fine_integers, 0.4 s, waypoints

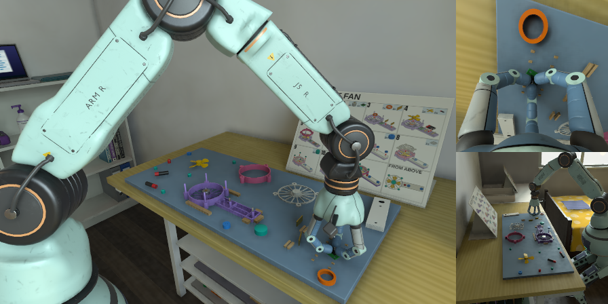R 365 -332 22, 1 0 -100, 29 96 0, 9, tips 0 -11 133, 11 6 134, -11 6 134. Base. Camera -111 -498 441, 67 64 -37, 67 -74 -6
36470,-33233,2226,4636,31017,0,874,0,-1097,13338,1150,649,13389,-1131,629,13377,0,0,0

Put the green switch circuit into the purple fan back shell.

36508,-32868,3238,4911,30983,11,0,0,-919,13044,546,340,12909,-530,316,12887,-20,0,1
